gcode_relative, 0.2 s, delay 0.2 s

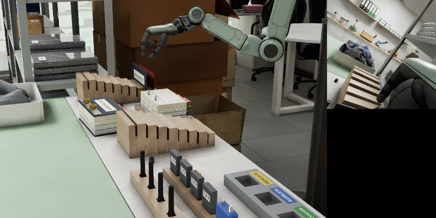R 661 36 195, 40 15 -90, 89 17 42, 3, tips 19 41 149, 21 72 150, 8 53 89, -13 49 80. Base. Camera 286 1945 583, 15 -94 -31, -99 -16 -1

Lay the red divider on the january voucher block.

G91 G1 X3.2 Y-10.1 Z-27.9 A-1.0 B3.3 C1.1 S2.5
